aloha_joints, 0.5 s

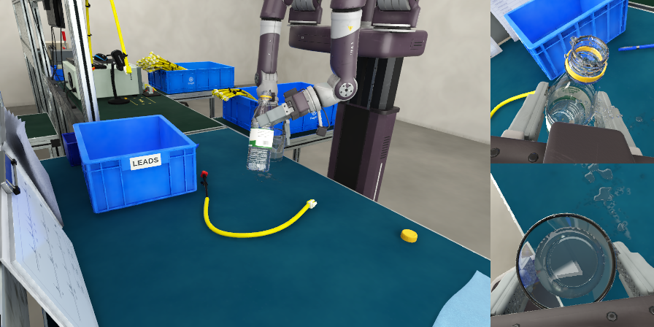R joints -23 44 80 51 129 28 6, 359 27 51, 19 47 -86, 93 -37 0, 94. L joints 13 54 45 91 -42 -70 -33, 490 141 172, 75 -48 -46, -65 -65 -38, 57. Torso joints 872. Camera 1021 817 425, -53 -75 -40, -83 56 3
[0.220, 0.950, 0.785, 1.580, -0.737, -1.225, -0.578, 0.61, -0.404, 0.772, 1.400, 0.891, 2.258, 0.483, 0.110, 1.00, 0.872]

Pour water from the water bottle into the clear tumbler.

[0.220, 0.949, 0.786, 1.581, -0.737, -1.227, -0.580, 0.47, -0.304, 0.903, 1.434, 0.779, 2.223, 0.717, 0.026, 1.00, 0.872]
